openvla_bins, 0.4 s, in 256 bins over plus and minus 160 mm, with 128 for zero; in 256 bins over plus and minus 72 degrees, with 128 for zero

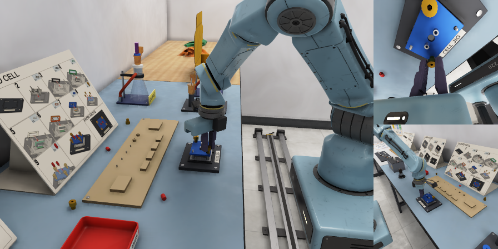R 65 56 871, -1 91 41, 79 -24 56, 15. Base. Camera 459, 1 -92 -40

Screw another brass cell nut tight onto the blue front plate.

128 128 128 128 128 128 105 128 128 128
